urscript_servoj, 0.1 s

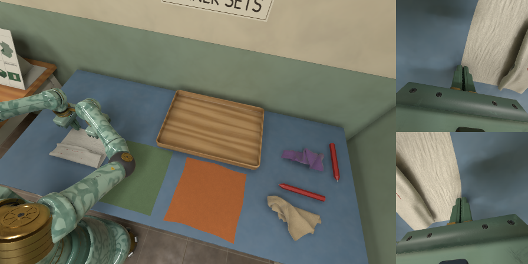R joints 62 15 -63 80 94 -121 11, 510 -75 13, -3 0 -100, 100 -8 -3, 1. L joints 68 17 -72 78 96 -110 -3, 527 84 13, -1 -1 -100, -100 7 1, 3. Torso joints 286. Base. Camera 118 -584 874, 53 7 -85, 22 -97 5
servoj([1.0778, 0.2577, -1.1022, 1.4033, 1.6481, -2.1139, 0.1925]) # right
rq_move(253) # right
servoj([1.1909, 0.3054, -1.2559, 1.3608, 1.6768, -1.9265, -0.0524]) # left
rq_move(248) # left
set_torso([0.286])
set_base([0.000, 0.000, 0.0000])

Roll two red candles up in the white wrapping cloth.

servoj([1.0712, 0.2585, -1.1054, 1.4060, 1.6435, -2.1102, 0.1930]) # right
rq_move(243) # right
servoj([1.1825, 0.3116, -1.2590, 1.3735, 1.6705, -1.9219, -0.0476]) # left
rq_move(255) # left
set_base([0.000, 0.000, -0.0001])
